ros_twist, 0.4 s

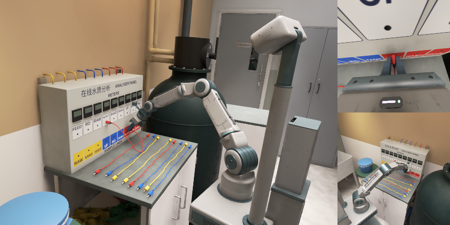R 780 -21 84, 62 15 -77, 24 -97 1, 14. Base. Camera -224 942 605, 57 -77 -28, -79 -61 7

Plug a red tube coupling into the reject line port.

twist: {linear: {x: 0.000, y: -0.003, z: 0.000}, angular: {x: -0.01, y: 0.02, z: -0.02}}
gripper: {position: 0.000}
cmd_vel: {linear: {x: 0.000, y: 0.000}, angular: {z: 0.000}}
